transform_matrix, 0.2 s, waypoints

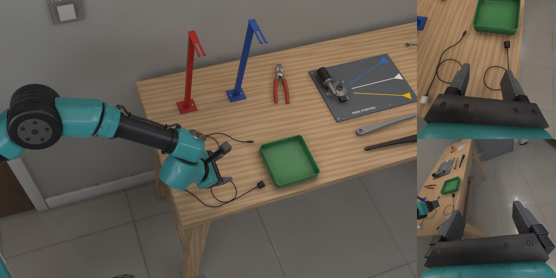R 486 -373 212, 90 -23 -37, -29 -95 -13, 94. L 772 -96 103, 75 -10 -66, -29 -94 -18, 62. Camera 292 -488 1267, 38 36 -85, 78 -62 8
right matrix: 0.315 -0.295 0.902 0.486 -0.229 -0.946 -0.229 -0.373 0.921 -0.135 -0.366 0.212; gripper: 0.094
left matrix: 0.597 -0.289 0.748 0.772 -0.326 -0.940 -0.102 -0.096 0.733 -0.183 -0.655 0.103; gripper: 0.062

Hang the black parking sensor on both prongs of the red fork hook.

right matrix: 0.315 -0.294 0.902 0.486 -0.230 -0.946 -0.228 -0.373 0.921 -0.135 -0.366 0.212
left matrix: 0.639 -0.254 0.726 0.810 -0.261 -0.960 -0.106 -0.125 0.724 -0.122 -0.679 0.089
